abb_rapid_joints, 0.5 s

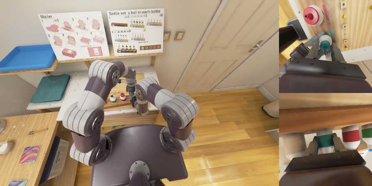R joints -31 25 70 90 13 -66 1, 447 -5 84, 83 28 -48, -32 95 0, 48. L joints -26 30 30 81 0 39 -90, 450 -4 143, 0 0 -100, 89 -45 0, 41. Torso joints 793. Base. Camera 12 -9 806, 54 -7 -84, -13 -99 0
T_ROB_R: MoveAbsJ [-31.5,24.7,69.6,90.5,12.5,-66.2,1.0], vmax, fine, tool0;
T_ROB_R: g_MoveTo 47.5;
T_ROB_L: MoveAbsJ [-26.4,30.0,29.8,80.7,0.0,39.4,-90.3], vmax, fine, tool0;
T_ROB_L: g_MoveTo 41.4;
Set_torso [793.3];
Set_base [0.0,0.0,0.0];

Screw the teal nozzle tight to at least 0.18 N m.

T_ROB_R: MoveAbsJ [-31.5,24.7,69.6,90.5,12.5,-66.0,0.9], vmax, fine, tool0;
T_ROB_R: g_MoveTo 37.7;
T_ROB_L: MoveAbsJ [-26.4,29.6,30.0,81.1,-0.2,38.8,-94.1], vmax, fine, tool0;
T_ROB_L: g_MoveTo 22.4;
Set_base [-0.1,-0.1,0.0];
